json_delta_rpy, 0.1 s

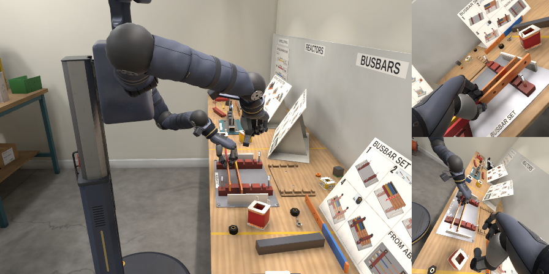R 372 -372 1122, 0 0 -100, 54 84 0, 29, tips 16 17 107, 16 77 107, 6 44 74, -10 41 66, -21 39 59. L 405 -116 923, 7 -8 -99, -86 50 -10, 1, tips 15 -38 124, 21 -55 125, 3 -52 125, -13 -49 122, -28 -50 109. Base. Camera 8 -1142 1464, 27 90 -36, 96 -29 -1

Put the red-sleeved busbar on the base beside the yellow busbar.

{"right": {"grip": 0.31}, "left": {"grip": 0.00}}
